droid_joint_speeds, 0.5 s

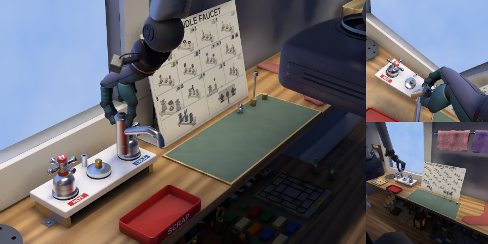R joints -39 54 -3 111 41 -22 -14, 464 253 197, -3 -1 -100, 99 16 -3, 21, tips 14 25 124, 24 61 125, 7 62 125, -10 43 56, -22 42 51. Torso joints 870. Base. Camera -370 872 734, 64 -61 -47, -69 -73 1

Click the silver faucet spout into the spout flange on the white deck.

[-0.10, 0.18, -0.18, -0.33, 0.19, 0.23, -0.12, 0.93, 0.002, -0.002, 0.002, 0.000, 0.000, 0.000, 0.000, 0.000, 0.000, 0.000, 0.000, 0.000, 0.000, 0.000, 0.000, 0.000, 0.000, 0.000, 0.000]
